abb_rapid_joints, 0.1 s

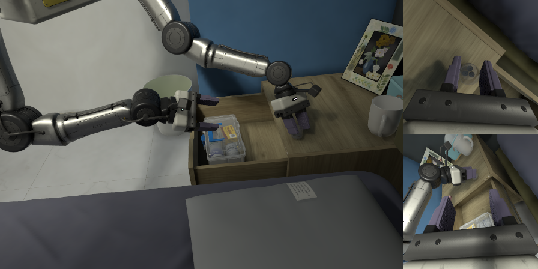R joints 11 15 -39 99 22 -25 36, 510 -2 638, 71 63 -31, 37 -71 -60, 60. L joints 35 -8 23 48 5 -54 132, 673 203 513, 50 -25 -83, -45 -89 0, 33. Torso joints 176. Camera 922 -577 1100, -50 63 -59, 82 56 -10
T_ROB_R: MoveAbsJ [10.6,15.5,-39.0,99.0,22.3,-25.1,35.6], vmax, fine, tool0;
T_ROB_R: g_MoveTo 60.0;
T_ROB_L: MoveAbsJ [35.0,-8.2,23.4,48.0,5.2,-54.3,131.6], vmax, fine, tool0;
T_ROB_L: g_MoveTo 33.5;
Set_torso [176.3];

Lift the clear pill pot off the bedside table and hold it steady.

T_ROB_R: MoveAbsJ [10.7,11.7,-40.1,93.6,16.1,-18.5,31.4], vmax, fine, tool0;
T_ROB_L: MoveAbsJ [33.2,-9.6,22.4,56.8,4.7,-62.0,130.9], vmax, fine, tool0;
T_ROB_L: g_MoveTo 1.0;
